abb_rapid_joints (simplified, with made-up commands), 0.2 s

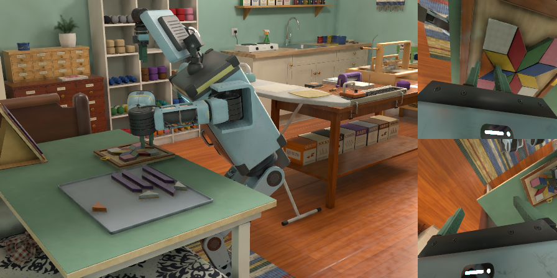R joints 52 128 17 108 140 -110 26, 293 -403 1196, 0 0 -100, 0 100 0, 110. L joints 117 5 -87 112 87 -95 36, 350 -49 860, 0 0 -100, 94 34 0, 31. Torso joints 339. Base. Camera 646 1889 1455, -28 -92 -28, -96 29 -1
T_ROB_R: MoveAbsJ [51.6,127.9,16.9,108.0,139.5,-109.5,26.0], v10, fine, tool0;
T_ROB_R: g_MoveTo 110.0;
T_ROB_L: MoveAbsJ [117.2,5.3,-86.5,112.2,86.9,-94.6,36.3], v10, fine, tool0;
T_ROB_L: g_MoveTo 30.7;
Set_torso [338.9];
Set_base [0.0,0.0,0.0];

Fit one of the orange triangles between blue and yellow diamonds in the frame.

T_ROB_L: MoveAbsJ [117.2,5.3,-86.5,112.1,87.0,-94.7,36.2], v10, fine, tool0;
T_ROB_L: g_MoveTo 28.7;
